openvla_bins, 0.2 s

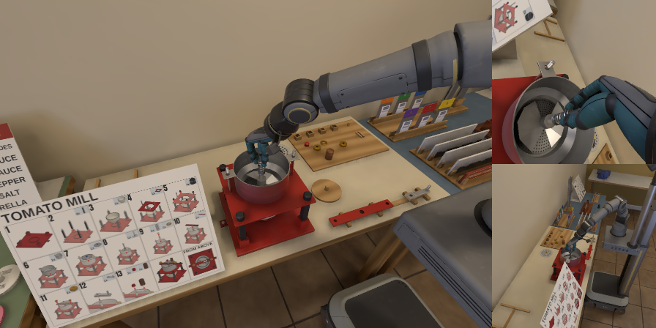R 35 -8 598, 11 74 66, -73 -39 56, 11, tips 12 26 106, 16 49 106, 3 51 106. Base. Camera 1409, -6 -73 -68

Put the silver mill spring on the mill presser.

129 133 133 128 128 128 0 128 128 128 128 128 128 128 128 128 128 128 128
